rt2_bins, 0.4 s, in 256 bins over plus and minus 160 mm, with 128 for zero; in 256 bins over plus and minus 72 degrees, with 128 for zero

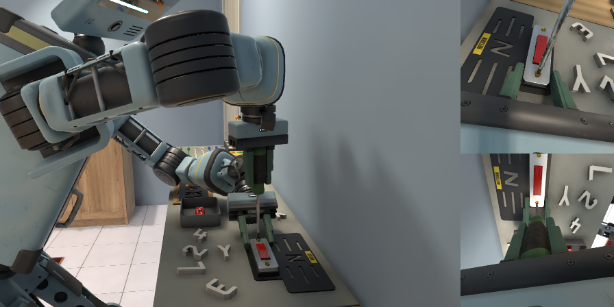R 456 -219 160, 1 2 -100, -99 -14 -1, 29. L 458 -213 20, -10 -86 -50, -99 12 -1, 42. Base. Camera 235 -927 381, 22 95 -22, 97 -23 -1

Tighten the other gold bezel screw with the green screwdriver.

0 127 129 128 128 129 44 255 128 128 128 128 128 128 185 128 128 128
